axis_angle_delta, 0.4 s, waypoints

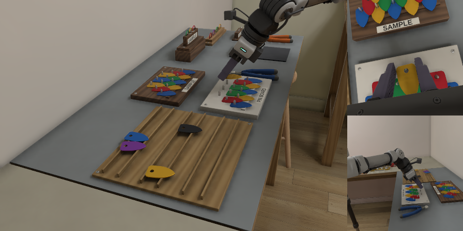R 711 -120 865, 53 -5 -84, -10 -99 0, 33. Camera 598 741 1230, 26 -83 -50, -96 -28 -4

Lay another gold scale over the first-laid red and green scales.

position: -0.1 -3.4 -1.3; rotation: -0.16 0.42 -0.90 0.8; gripper: 3.0
